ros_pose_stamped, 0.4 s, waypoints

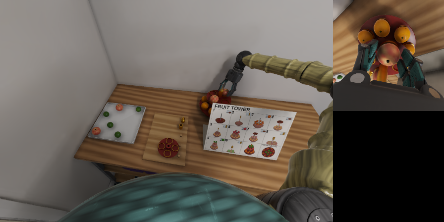R 757 -581 161, -11 24 -97, -92 -40 1, 61. Base. Head -13 50. Camera 126 -19 818, 63 -14 -76, -22 -98 0
pose: {position: {x: 0.7572, y: -0.5807, z: 0.1614}, orientation: {x: -0.828, y: 0.546, z: 0.111, w: 0.070}}
gripper: {position: 0.0606}
base: {forward: 0.0000, left: 0.0000, turn_left: 0.000}
head: {pan: -0.220, tilt: 0.867}

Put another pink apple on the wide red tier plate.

pose: {position: {x: 0.7570, y: -0.5798, z: 0.1653}, orientation: {x: -0.828, y: 0.545, z: 0.111, w: 0.070}}
gripper: {position: 0.0671}
base: {forward: -0.0001, left: 0.0000, turn_left: 0.000}
